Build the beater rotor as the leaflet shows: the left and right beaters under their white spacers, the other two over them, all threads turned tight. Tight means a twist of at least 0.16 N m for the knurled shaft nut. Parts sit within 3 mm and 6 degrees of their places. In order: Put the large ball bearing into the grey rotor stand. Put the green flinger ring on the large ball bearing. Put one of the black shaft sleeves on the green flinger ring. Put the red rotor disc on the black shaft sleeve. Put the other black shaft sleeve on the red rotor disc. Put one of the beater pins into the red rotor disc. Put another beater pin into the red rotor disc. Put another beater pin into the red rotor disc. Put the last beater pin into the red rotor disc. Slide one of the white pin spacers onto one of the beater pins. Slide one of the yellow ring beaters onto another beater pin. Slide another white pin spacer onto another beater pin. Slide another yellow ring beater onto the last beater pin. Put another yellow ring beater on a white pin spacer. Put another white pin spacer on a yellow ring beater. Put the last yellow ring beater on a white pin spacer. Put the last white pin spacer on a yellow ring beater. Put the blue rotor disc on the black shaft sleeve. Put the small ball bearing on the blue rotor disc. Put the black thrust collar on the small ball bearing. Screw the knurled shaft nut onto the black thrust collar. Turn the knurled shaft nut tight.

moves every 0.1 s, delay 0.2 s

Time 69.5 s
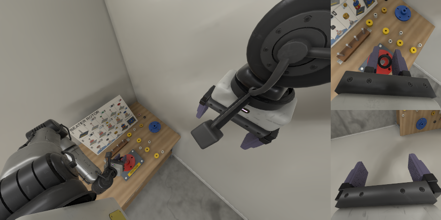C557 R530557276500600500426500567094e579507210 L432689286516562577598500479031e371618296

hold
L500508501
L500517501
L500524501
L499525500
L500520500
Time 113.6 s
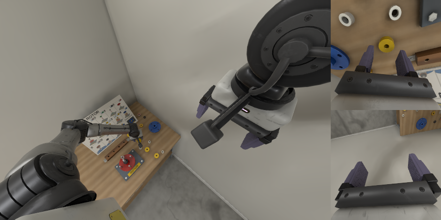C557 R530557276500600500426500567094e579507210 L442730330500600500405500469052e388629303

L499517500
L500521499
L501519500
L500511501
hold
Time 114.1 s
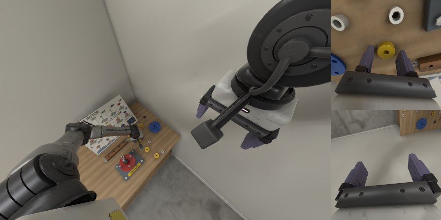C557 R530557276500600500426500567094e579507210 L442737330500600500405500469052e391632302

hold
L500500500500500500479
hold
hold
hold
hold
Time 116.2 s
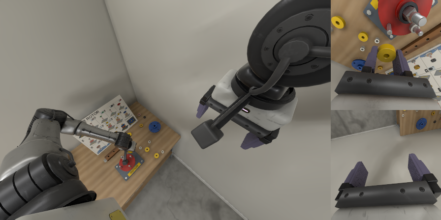C557 R530557276500600500426500567094e579507210 L439700297500600500401500515037e372607306

L500499495
hold
hold
hold
hold
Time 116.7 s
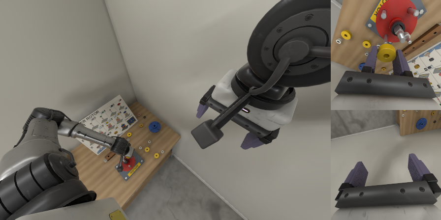C557 R530557276500600500426500567094e579506210 L438698292500600500402500520037e371607305

L500508501
L501515501
L501518500
L500515500
L500514500
L500514500
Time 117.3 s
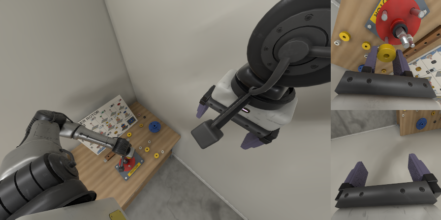C557 R530557276500600500426500567094e579506210 L439703292500600500402500520037e372611304

L500520500
L500525501
L500524500
L500517500
L499508500
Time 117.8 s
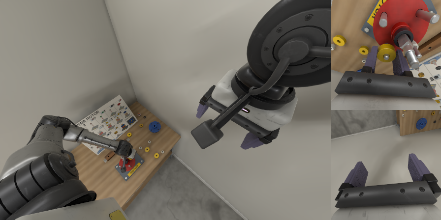C557 R530557276500600500426500567094e579507210 L438713292500600500402500520037e374617301

L500502500
hold
hold
L500501500500500500512
hold
hold
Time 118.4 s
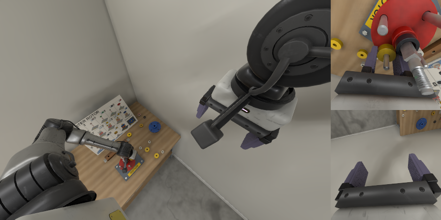C557 R530557276500600500426500567094e579507210 L438717292500600500402500520037e375620299

hold
hold
hold
L501495500
L501487500
L507482507500504500500
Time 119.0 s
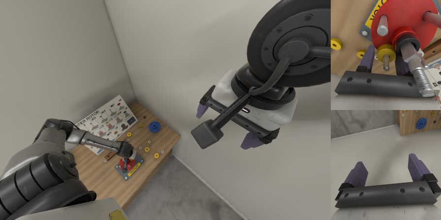C557 R530557276500600500426500567094e579507210 L438718292500600500402500520049e375620300

L518482518500510500500
L533487527500515500500
L542495528500517500500
L546502525500518500500e534521512
L548507520500518500500e539523511
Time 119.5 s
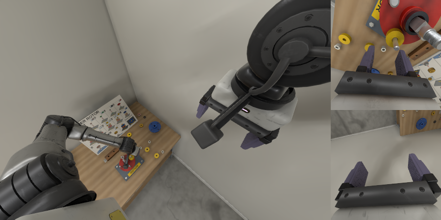C557 R530557276500600500426500567094e579506210 L448710300500600500406500535049e381621305

L550510516500517500500
L551513510500517500500
L550515505500517500500
L549518501500517500500
L546522497500517500500
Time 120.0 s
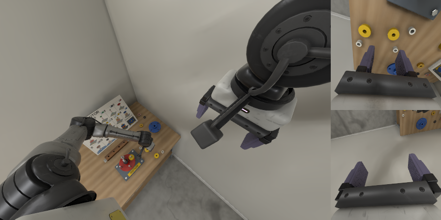C557 R530557276500600500426500567094e579507210 L473715308500600500422500562049e402633308

L542527493500517500500
L531527492501514500500
L519524494501510500500
L507516498500506500500
L502507500
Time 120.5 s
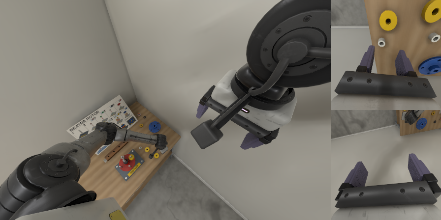C557 R530557276500600500426500567094e579507210 L494727306500600500442500582049e423643305

L500501500
hold
hold
L500508500500500500485
L500517500
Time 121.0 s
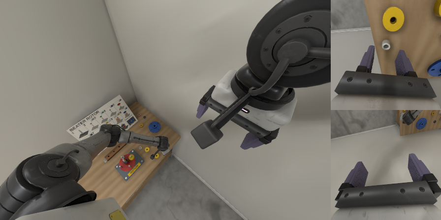C557 R530557276500600500426500567094e579507210 L495730306500600500445500584049e424643304

L499521499
L499519499
L500512500
hold
hold
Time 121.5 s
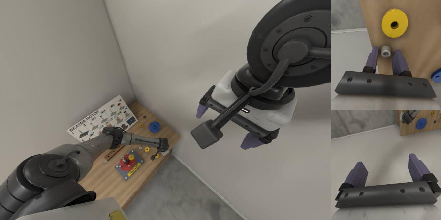C557 R530557276500600500426500567094e579507210 L494738306500600500445500584034e427646301

hold
hold
hold
L499500500500500500479
hold
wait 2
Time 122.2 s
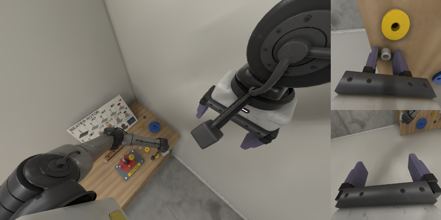C557 R530557276500600500426500567094e579507210 L495739306500600500445500584034e427646301

hold
hold
hold
hold
L500495499500501500500
L499487499500502500500
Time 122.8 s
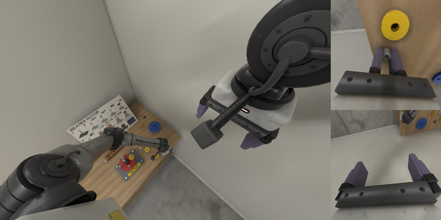C557 R530557276500600500426500567094e579507210 L495739306500600500445500584019e427646301

L491477496500505500500
L480470490500510500500e471484515
L468467483500515500500
L462467479500517500500
L460469477499517500500
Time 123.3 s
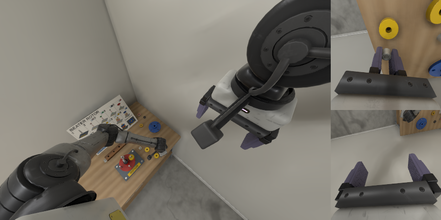C557 R530557276500600500426500567094e579507210 L488727302500600501457500590019e416640306

L458471476499517500500
L458473476500517500500
L457474475500517500500
L456476475500517501500
L456477476500517501500
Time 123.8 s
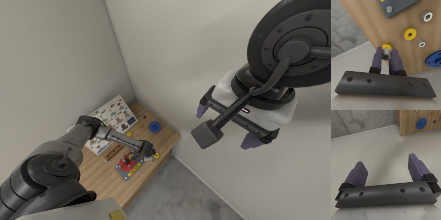C557 R530557276500600500426500567094e579507210 L469713291500600500483500599019e400631310

L456478476499517500500
L457480476499517500500
L462486479500514500500
L472493483500510500500
L484499490500506500500
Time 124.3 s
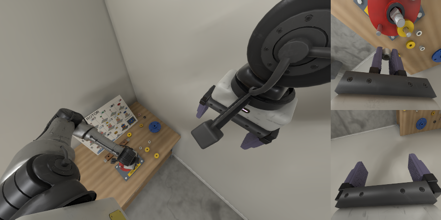C557 R530557276500600500426500567094e579507210 L445701278500600500515500599019e381615310

L494500496500503500500
hold
L500500500
hold
L500504501e503500503
L499509501
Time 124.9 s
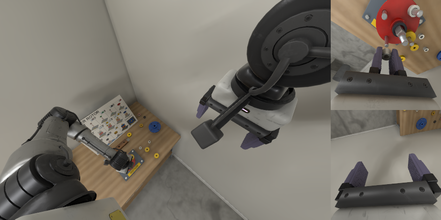C557 R530557276500600500426500567094e579507210 L440701275500600500521500598019e379613309

L499512501
L499512500
L500512500
L500513500
L500518500
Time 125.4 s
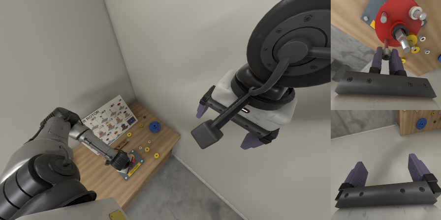C557 R530557276500600500426500567094e579507210 L440706276500600500520500598019e381615309

L500523500
L500523500
L500518499
L499511500
hold
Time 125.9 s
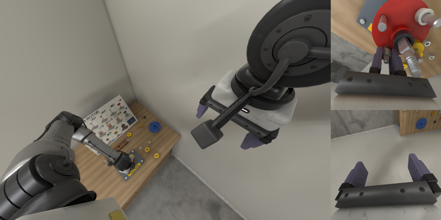C557 R530557276500600500426500567094e579507210 L440716276500600500520500598019e383621307

hold
L500501501500500500533
hold
hold
hold
L500500500
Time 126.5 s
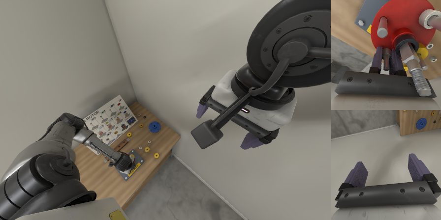C557 R530557276500600500426500567094e579507210 L440718275500600500520500598019e383621307

hold
hold
hold
L500498500
L500491500
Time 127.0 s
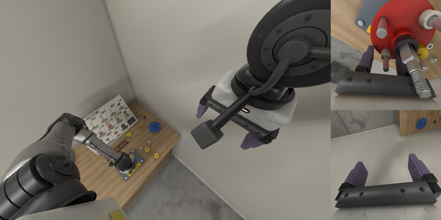C557 R530557276500600500426500567094e579507210 L440718276500600500520500598052e383621307

L503484500
L517481499500497500500
L533483499500495500500
L546492502500494500500
L550501509500493500500
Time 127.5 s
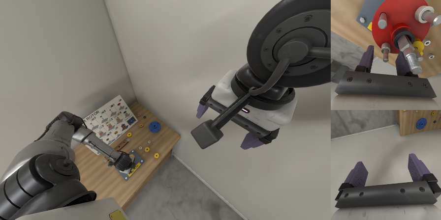C557 R530557276500600500426500567094e579507210 L444712275500600500518500598052e385621308

L548510517500493500500
L544514524500493500500
L538519530500493500500e532514505
L533523533500493500500
L526527534500493500500
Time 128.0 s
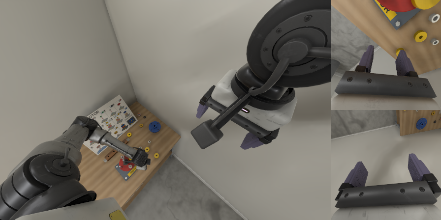C557 R530557276500600500426500567094e579507210 L468714283500600500506500600052e401632309

L519530531500494500500
L510527521500495500500
L504521511
L500512503
hold
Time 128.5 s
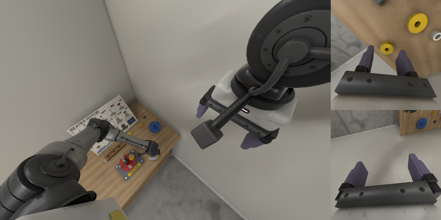C557 R530557276500600500426500567094e579507210 L478728297500600500495500600052e411637308

L500500501501499500500
hold
L500500500500500500500
hold
hold
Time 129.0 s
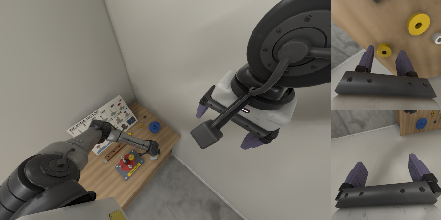C557 R530557276500600500426500567094e579507210 L478730298500600500494500600052e412638307

L500508500
L500517499
L501521498
L501519499
L500512501
hold
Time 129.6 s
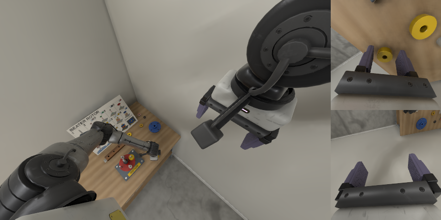C557 R530557276500600500426500567094e579507210 L479737297500600500495500600052e415641305

hold
hold
L500500499500500500479
hold
hold
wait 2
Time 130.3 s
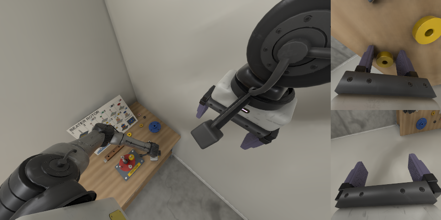C557 R530557276500600500426500567094e579507210 L478739297500600500495500600052e415642304

hold
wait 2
L500494500
L500484500
L497472500
L491462498
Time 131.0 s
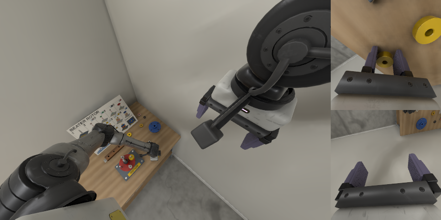C557 R530557276500600500426500567094e579507210 L479737297500600500495500600037e414641305

L482456494
L471456489e466473513
L464458485
L459460484
L458461484
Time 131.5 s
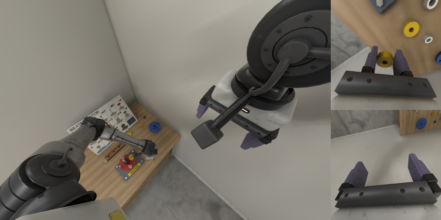C557 R530557276500600500426500567094e579507210 L470717294500600500495500600037e399629311

L457463484
L456465483
L455468482
L453471481
L451475480
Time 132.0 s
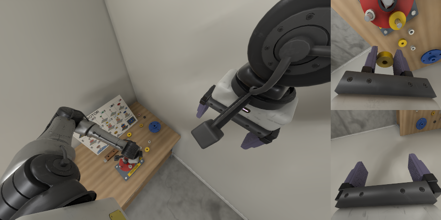C557 R530557276500600500426500567094e579506210 L448697286500600500495500600037e380610312

L451488480
L454505482
L465519486
L481524493
L494520498
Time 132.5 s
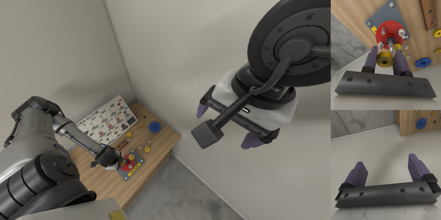C557 R530557276500600500426500567094e579506210 L423692276500600500495500600037e369595310

L499510500
L500502500
hold
hold
hold
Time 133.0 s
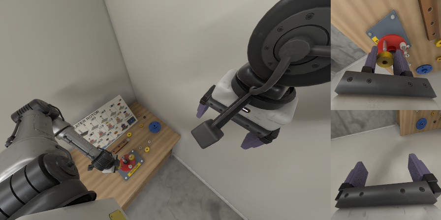C557 R530557276500600500426500567094e579506210 L420698275500600500495500600037e369598309

L501507500
L501515500
L501517500
L500515500
L499513500
L500514499
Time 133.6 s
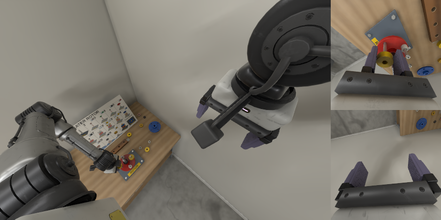C557 R530557276500600500426500567094e579506210 L421704275500600500495500600037e371603307

L500520500
L500526500
L500523500e507515497
L500516500e506510499
L499508502
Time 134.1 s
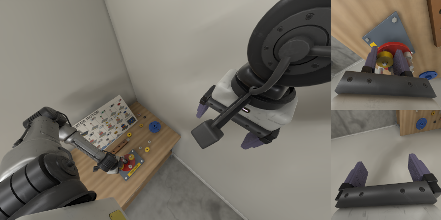C557 R530557276500600500426500567094e579506210 L421714275500600500495500600037e373610305

hold
L500500500
hold
L500500500500500500515
hold
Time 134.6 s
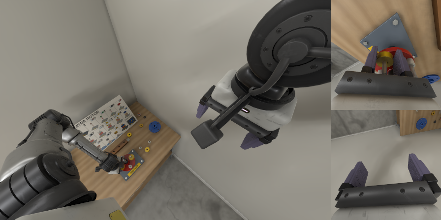C557 R530557276500600500426500567094e579507210 L421718275500600500495500600037e374612305

hold
hold
hold
hold
L500499500
L500491500
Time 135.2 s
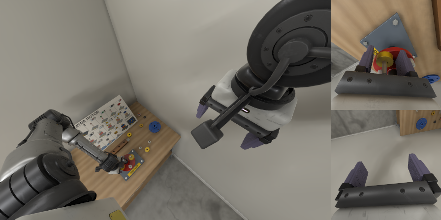C557 R530557276500600500426500567094e579507210 L421718275500600500495500600052e374612305

L500480500
L500469500
L500462500
L503458500500502500500
L508457501500504500500
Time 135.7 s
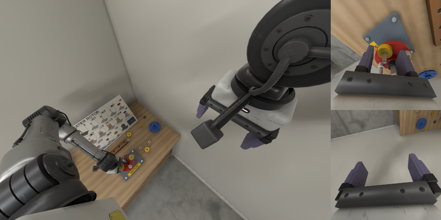C557 R530557276500600500426500567094e579507210 L421706275500600500495500600052e371604307

L525466505500507500500
L541478510500509500500
L551495516500511499500
L549509521500511500500
L545521526500511500500
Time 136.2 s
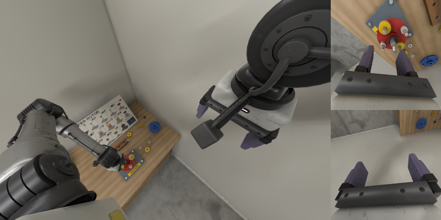C557 R530557276500600500426500567094e579507210 L435692278500600500508500600052e374602311

L541527529500511500500e530528508
L535531532500511500500e530524508
L530534533500510499500e529522506
L525538533500510499500
L521540533500510500500
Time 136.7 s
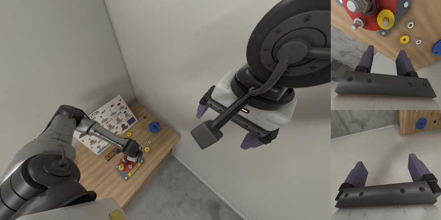C557 R530557276500600500426500567094e579507210 L455706293500600500527500596052e389617314

L517542532500510500500
L512542527501510500500
L506535519501508500500
L503526510500506500500
L501513504
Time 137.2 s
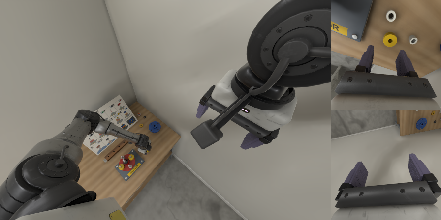C557 R530557276500600500426500567094e579507210 L463727308500600500543500590052e402627314

L500504501
hold
L500500500
L500502500
L500509499
L500516499
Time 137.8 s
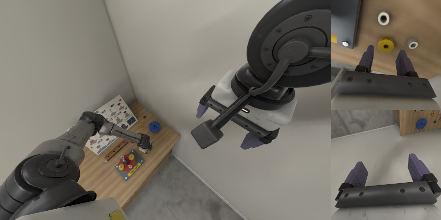C557 R530557276500600500426500567094e579507210 L463730309500600500545500589052e404628314

L500520499
L500519500
L500512500
hold
hold
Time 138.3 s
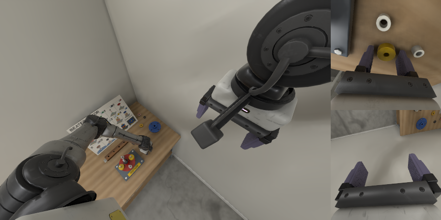C557 R530557276500600500426500567094e579507210 L463738309500600500545501589052e407632311

hold
L500500500500500500479
L500500500
hold
hold
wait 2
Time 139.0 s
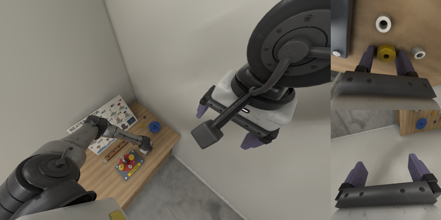C557 R530557276500600500426500567094e579507210 L463739309500600500545500589044e407633311

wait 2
L500498500
L500491500
L500481500
L498470498
L495462493
